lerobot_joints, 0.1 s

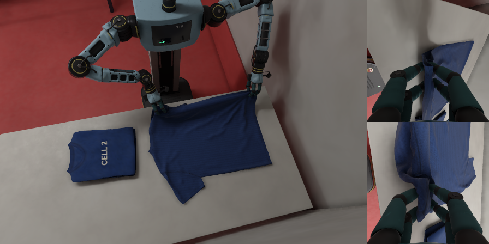R joints 88 57 -122 141 23 -59 105, 392 -117 102, 55 25 -80, 83 -5 55, 0, tips 18 -8 132, 19 7 133, -19 7 132, -19 -4 132. L joints 64 109 -96 124 -104 25 17, 391 423 102, 55 -15 -82, 83 0 56, 0, tips 19 5 132, 19 -10 132, -19 0 129, -19 14 130. Torso joints 726. Base. Camera 966 -187 1362, -36 13 -93, 22 97 5
{"right_j1.pos": 87.9, "right_j2.pos": 57.2, "right_j3.pos": -121.9, "right_j4.pos": 140.6, "right_j5.pos": 22.9, "right_j6.pos": -59.0, "right_j7.pos": 104.6, "right_grip.pos": 0, "right_thumb_x.pos": 17.9, "right_thumb_y.pos": -8.3, "right_thumb_z.pos": 132.0, "right_index_x.pos": 18.6, "right_index_y.pos": 7.2, "right_index_z.pos": 132.6, "right_middle_x.pos": -18.6, "right_middle_y.pos": 7.3, "right_middle_z.pos": 132.2, "right_ring_x.pos": -18.6, "right_ring_y.pos": -4.4, "right_ring_z.pos": 131.7, "left_j1.pos": 63.9, "left_j2.pos": 109.5, "left_j3.pos": -96.0, "left_j4.pos": 124.1, "left_j5.pos": -104.2, "left_j6.pos": 25.0, "left_j7.pos": 17.0, "left_grip.pos": 0, "left_thumb_x.pos": 19.0, "left_thumb_y.pos": 4.7, "left_thumb_z.pos": 131.8, "left_index_x.pos": 18.6, "left_index_y.pos": -9.8, "left_index_z.pos": 132.4, "left_middle_x.pos": -18.6, "left_middle_y.pos": 0.4, "left_middle_z.pos": 128.7, "left_ring_x.pos": -18.6, "left_ring_y.pos": 13.8, "left_ring_z.pos": 129.7, "t1.pos": 726.0, "forward.pos": 0.0, "left.pos": 0.0, "turn_left.pos": 0.0}

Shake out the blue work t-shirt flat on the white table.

{"right_j1.pos": 90.4, "right_j2.pos": 57.7, "right_j3.pos": -121.5, "right_j4.pos": 141.9, "right_j5.pos": 25.9, "right_j6.pos": -59.6, "right_j7.pos": 103.7, "right_grip.pos": 0, "right_thumb_x.pos": 18.6, "right_thumb_y.pos": 19.4, "right_thumb_z.pos": 114.2, "right_index_x.pos": 18.6, "right_index_y.pos": -32.3, "right_index_z.pos": 102.8, "right_middle_x.pos": -18.6, "right_middle_y.pos": -30.4, "right_middle_z.pos": 103.3, "right_ring_x.pos": -18.6, "right_ring_y.pos": 31.8, "right_ring_z.pos": 102.7, "left_j1.pos": 63.8, "left_j2.pos": 111.0, "left_j3.pos": -93.7, "left_j4.pos": 125.3, "left_j5.pos": -101.2, "left_j6.pos": 26.7, "left_j7.pos": 15.0, "left_grip.pos": 0, "left_thumb_x.pos": 18.5, "left_thumb_y.pos": -22.3, "left_thumb_z.pos": 114.8, "left_index_x.pos": 18.6, "left_index_y.pos": 29.7, "left_index_z.pos": 103.6, "left_middle_x.pos": -18.6, "left_middle_y.pos": 28.9, "left_middle_z.pos": 105.5, "left_ring_x.pos": -18.6, "left_ring_y.pos": -17.6, "left_ring_z.pos": 110.7, "t1.pos": 712.3, "forward.pos": -0.1, "left.pos": 0.0, "turn_left.pos": 0.0}
